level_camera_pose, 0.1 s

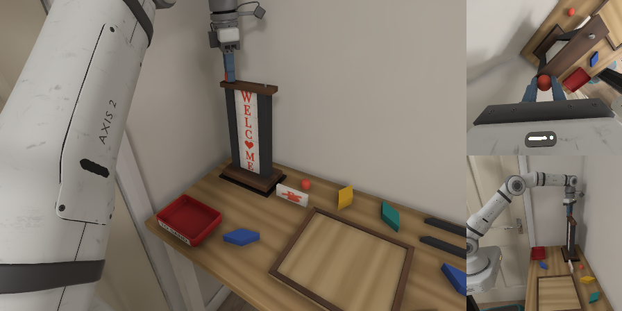R -26 199 717, 0 100 0, 18 0 -98, 27. Base. Camera 526, -5 54 84, 100 8 0
R493550429500600500518500402027 B500500500

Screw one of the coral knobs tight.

R493550429500600500506500400042
